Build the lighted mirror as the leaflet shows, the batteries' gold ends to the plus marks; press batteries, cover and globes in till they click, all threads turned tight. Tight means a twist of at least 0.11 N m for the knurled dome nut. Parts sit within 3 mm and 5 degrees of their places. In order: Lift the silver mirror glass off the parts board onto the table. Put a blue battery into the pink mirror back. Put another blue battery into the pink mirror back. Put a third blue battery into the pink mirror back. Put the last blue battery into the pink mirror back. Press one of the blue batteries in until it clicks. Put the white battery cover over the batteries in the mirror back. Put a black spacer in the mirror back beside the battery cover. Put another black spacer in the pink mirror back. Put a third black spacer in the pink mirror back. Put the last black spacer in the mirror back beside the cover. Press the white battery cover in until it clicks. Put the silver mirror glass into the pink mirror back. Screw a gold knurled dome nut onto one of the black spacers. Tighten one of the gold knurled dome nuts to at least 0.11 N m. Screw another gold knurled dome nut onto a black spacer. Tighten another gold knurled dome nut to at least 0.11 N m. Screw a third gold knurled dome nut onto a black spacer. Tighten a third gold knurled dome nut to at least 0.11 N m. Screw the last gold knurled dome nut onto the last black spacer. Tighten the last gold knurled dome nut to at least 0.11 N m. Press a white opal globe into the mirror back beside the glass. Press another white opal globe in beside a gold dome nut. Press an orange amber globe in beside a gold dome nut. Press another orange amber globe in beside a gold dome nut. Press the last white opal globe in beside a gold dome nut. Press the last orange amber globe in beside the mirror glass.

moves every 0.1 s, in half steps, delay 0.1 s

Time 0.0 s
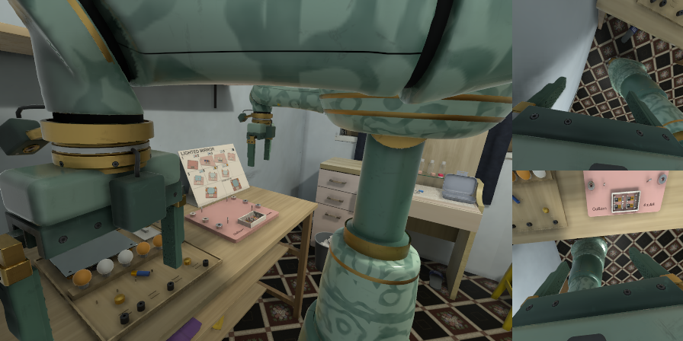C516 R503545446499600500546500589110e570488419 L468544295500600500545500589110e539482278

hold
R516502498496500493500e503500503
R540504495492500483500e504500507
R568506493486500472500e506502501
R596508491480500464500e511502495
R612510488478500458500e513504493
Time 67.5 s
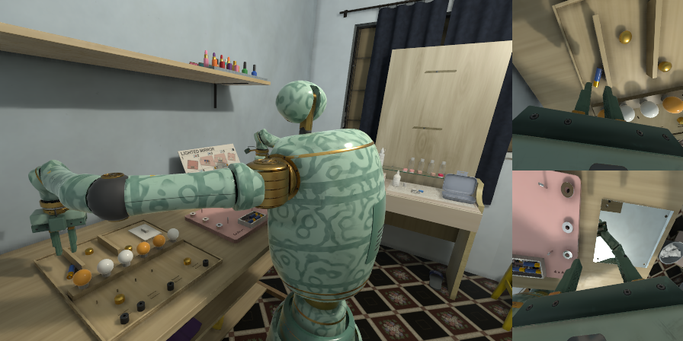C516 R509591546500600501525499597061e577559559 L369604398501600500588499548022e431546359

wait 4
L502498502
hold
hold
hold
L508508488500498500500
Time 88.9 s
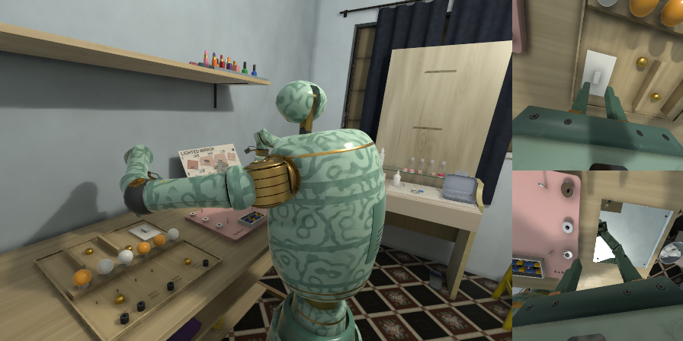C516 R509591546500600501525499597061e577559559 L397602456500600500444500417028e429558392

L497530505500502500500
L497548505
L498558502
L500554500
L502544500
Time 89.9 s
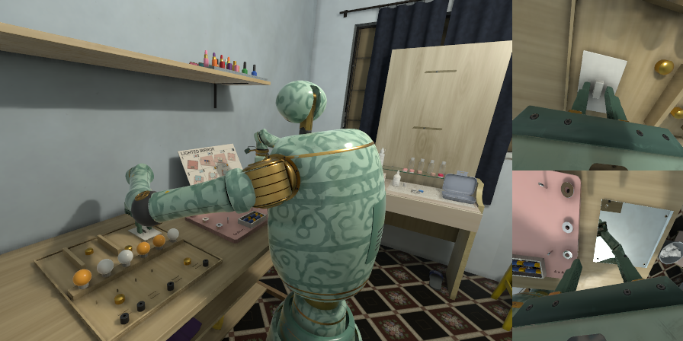C516 R509591546500600501525499597061e577559559 L396619457500600500443500418028e432567394

hold
L502498500502500500472
hold
hold
hold
hold
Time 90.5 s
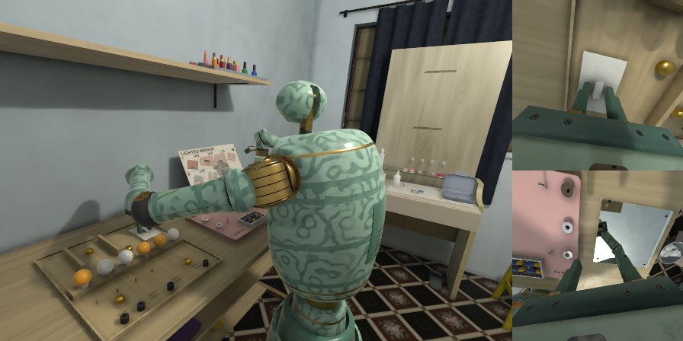C516 R509591546500600501525499597061e577559559 L397619457500600501443501418028e432568393

hold
hold
hold
L502488500
L506470501
L515444503
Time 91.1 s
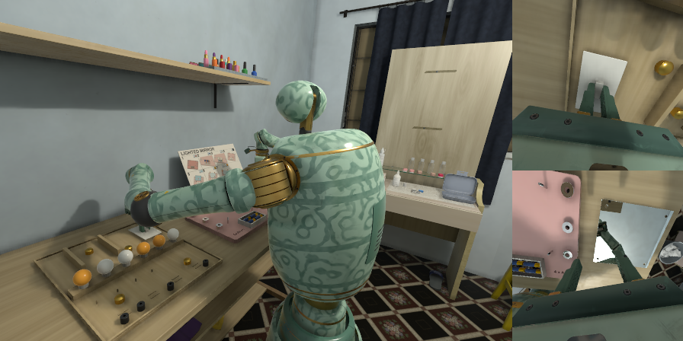C516 R509591546500600501525499597061e577559559 L397619457500600501443501418013e432567393

L526418507500498500500
L548414512498492498500
L579430522498482498500
L605456528500468498500
L618480531500456498500
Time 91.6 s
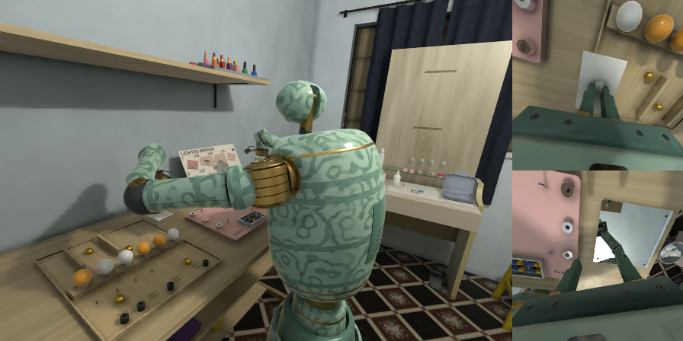C516 R509591547500600501525499597061e577559559 L410600461499600500451500413013e429558392

L624494532500448498500
L624498532500446498500
L626498532500446498500
L626498534500444498500
L626498534500444498500
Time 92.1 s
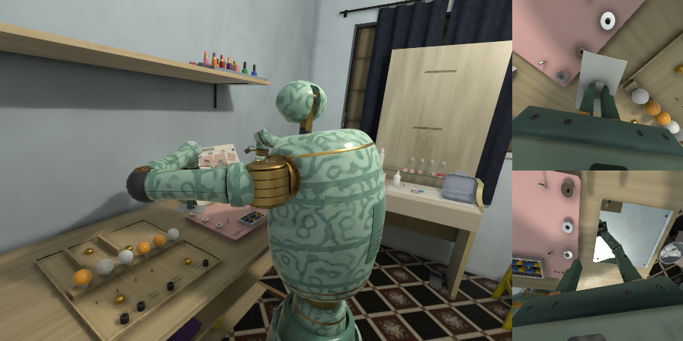C516 R509591546500600501525499597061e577559559 L438598469499600501491501400013e429552397

L624498534499444496500
L624498532500446498500
L626498532500446498500
L624498532500446498500
L624498534500444498500
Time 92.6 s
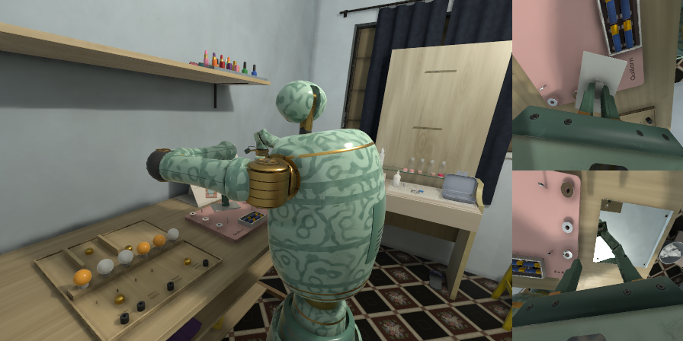C516 R509591547500600501525499597061e577559559 L471598478500600500541500409013e434543415

L618504531500446498500
L605514528500452500500
L574528519500462500500e542506552
L537540510500474498500
L511536502502486498500
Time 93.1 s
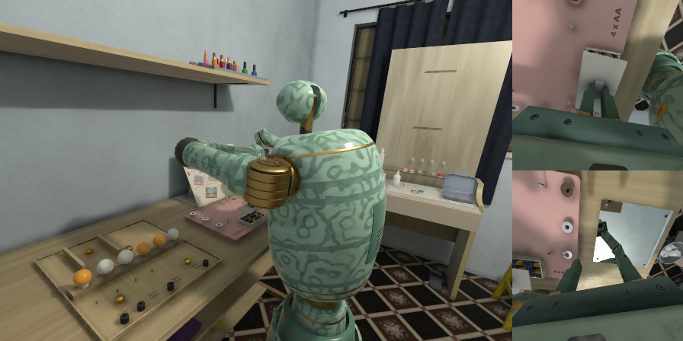C516 R510591547500600501525499597061e577559559 L499603485500600500578500438013e448537434

L500518500
hold
hold
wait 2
L505506495
L511514494
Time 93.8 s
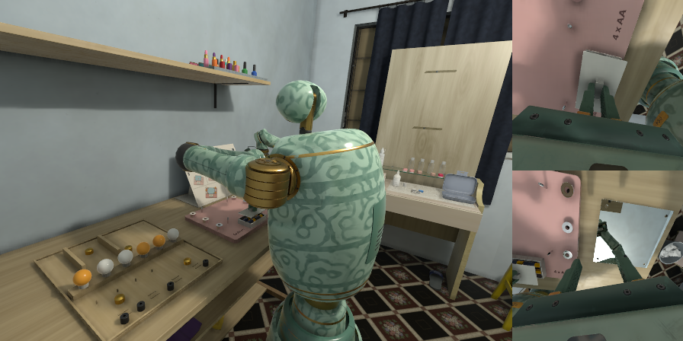C516 R509591547500600501525499597061e577559559 L500607485500600500580500441013e448541435

L509518494
L503520497
L500520500
L502520500
L502518500
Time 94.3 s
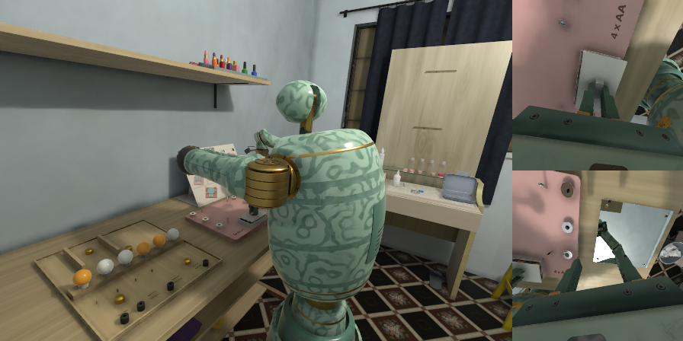C516 R509591547500600501525499597061e577559559 L501611485500600500580500441013e448544436

L500518500
L498516500
L498518500
L498520500
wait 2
L498522500
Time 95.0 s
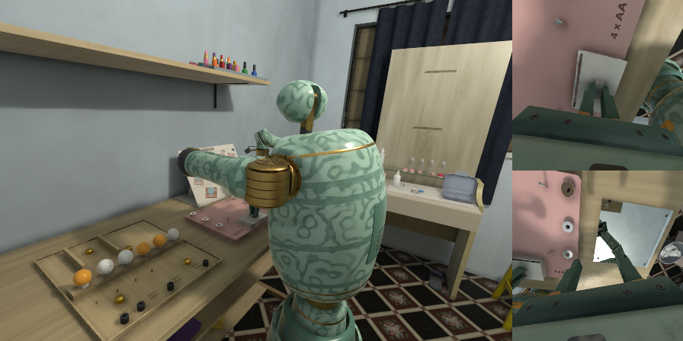C516 R510591546500600501525499597061e577559558 L501613485500600501581500441013e449545436

L498524500
L498526500
L498528500
L498530500
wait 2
L498522500
L498516500
L498508500
L498500500
L498498500
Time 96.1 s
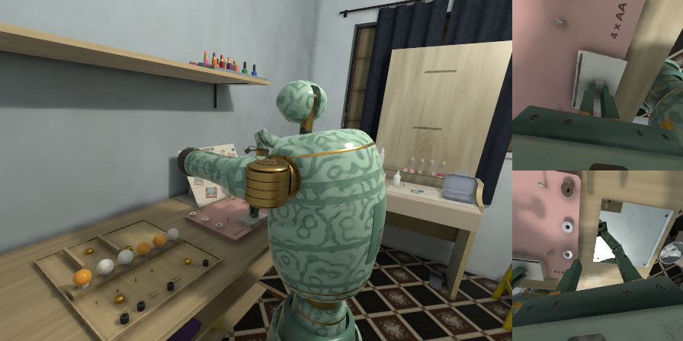C516 R510591546500600501525499597061e577559559 L501613485500600501581500441013e449545436

L498496500
hold
L498494500
hold
hold
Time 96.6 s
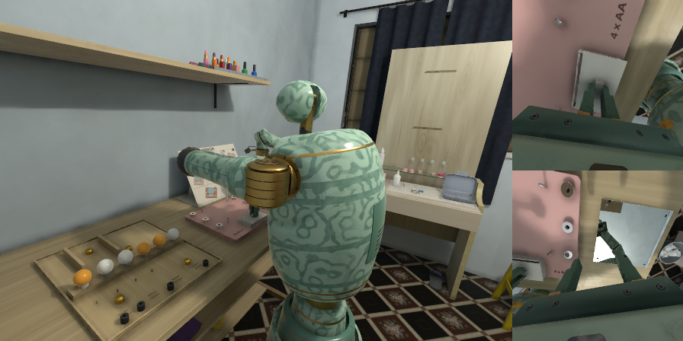C516 R510591547500600501525499597061e577559559 L501613485501600500581500441013e449544436

hold
L498502500
L498504500500500502512
hold
hold
L500498500500500500500
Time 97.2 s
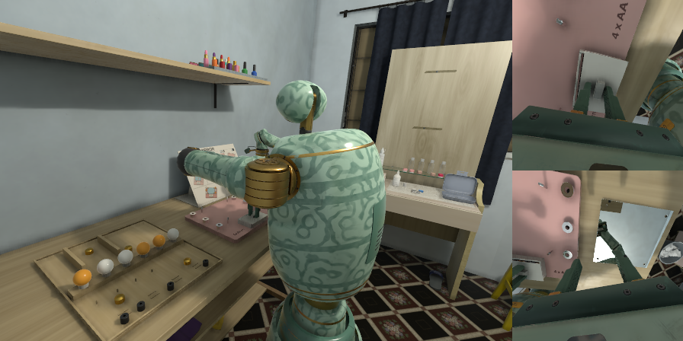C516 R509591547500600501525499597061e577559559 L501613485500600500581500441025e449545436

L500496498
L500484498
L502472500
L502476500
hold
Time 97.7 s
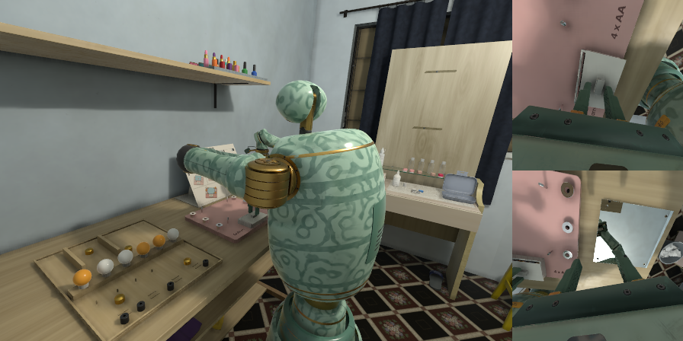C516 R509591547500600501525499597061e577559559 L501610485500600500581500441025e448542436

hold
L500500500500500500475
hold
hold
hold
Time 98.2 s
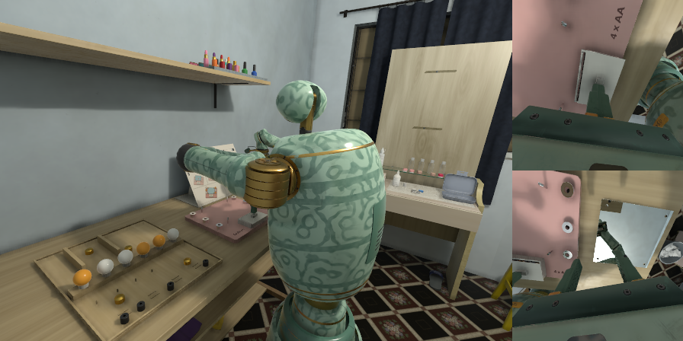C516 R509591547500600501525499597061e577559559 L501609485500600500581500441000e448541436

L500502500
L502510498
L502516498
L502518498
L500518500
L500522500
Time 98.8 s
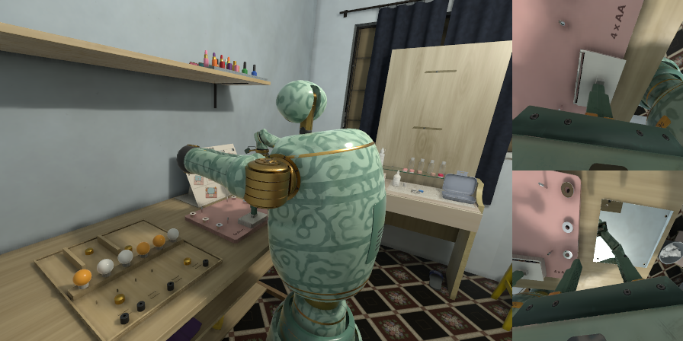C516 R509591546500600501525499597061e577559559 L501611485500600500581500441000e449543436

L500526500
L500528500
L500532498
hold
L500534500
L498500502500500500510
L498500502500500500505
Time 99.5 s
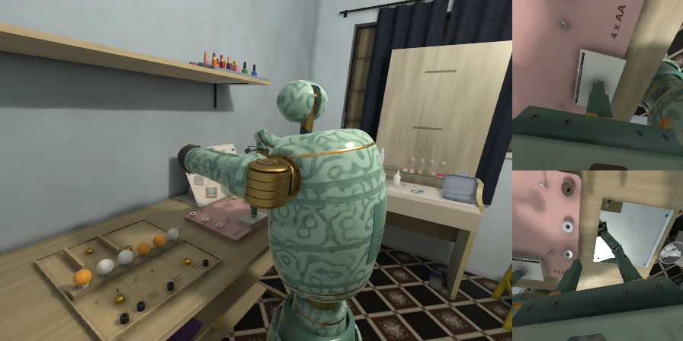C516 R510591546500600501525499597061e577559558 L501610484499600500581501441000e449542436

hold
hold
hold
L502494498
L501484496
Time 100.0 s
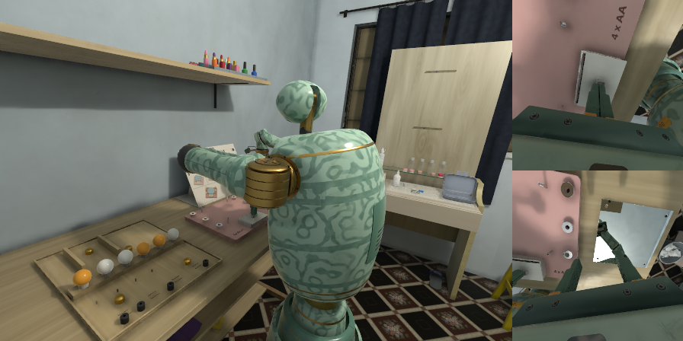C516 R510591547500600501525499597061e577559559 L501610485499600500581501441000e449542436

L501466496
L496454493500498500500
L471460472500492500500
L442474443500486500507
R500500498 L419486420500478500500
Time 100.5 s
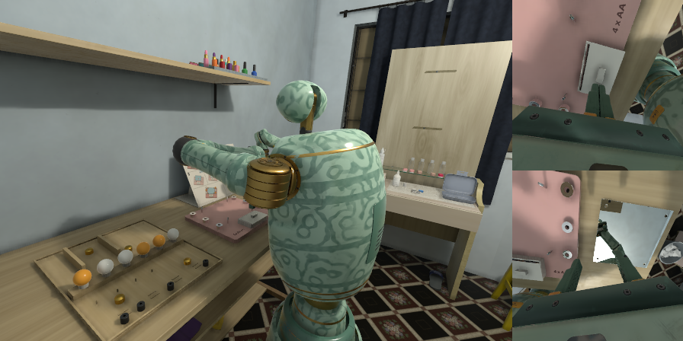C516 R510591547500600501525500597061e577559559 L497602480499600501583501444000e446536433

R500500498 L410496409498472500506e435494390
L408500408498466500500
L407502406498462500504
L405502404498460500500
L406502406498460498504
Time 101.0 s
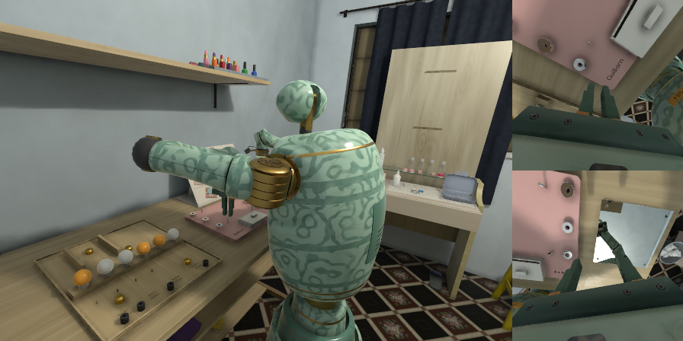C516 R509591547500600501525500597061e577559558 L473601457500600501595501470014e431533403

L406500406498460498500
L405500404498458500504
L405500404498458502500
L406502406498458500505
L406502406496458501500
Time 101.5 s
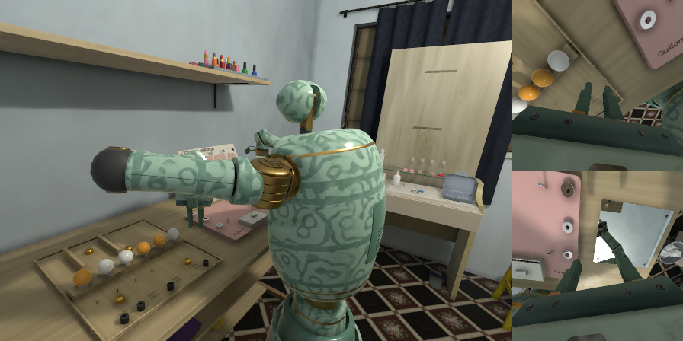C516 R509591546500600501525500597061e577559558 L448601432500600501600500507027e430534366

L405502404496458501504
L406500406498460500500
L405500404498460500500
L403502405498458502500
L406502406498458502500
